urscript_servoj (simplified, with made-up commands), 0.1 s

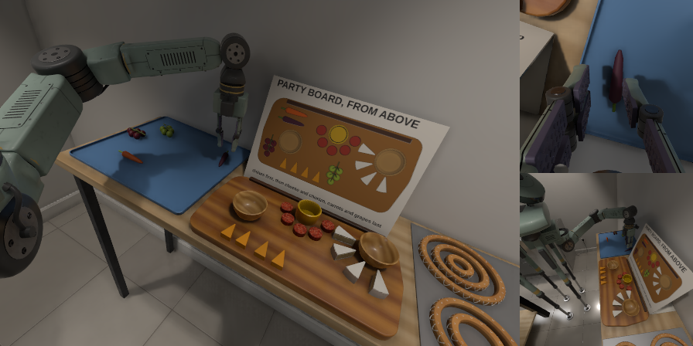R joints -23 106 76 94 73 102 -74, 684 -225 91, 1 -1 -100, 0 100 -1, 31. Torso joints 583. Base. Camera 83 -346 435, 81 1 -58, 13 -98 16
servoj([-0.4055, 1.8425, 1.3180, 1.6347, 1.2810, 1.7840, -1.2991])
rq_move(190)
set_torso([0.583])
set_base([0.000, 0.000, 0.0000])

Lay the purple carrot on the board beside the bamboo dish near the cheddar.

servoj([-0.3975, 1.8099, 1.3522, 1.5614, 1.3293, 1.7814, -1.1164])
set_base([0.000, 0.000, 0.0001])
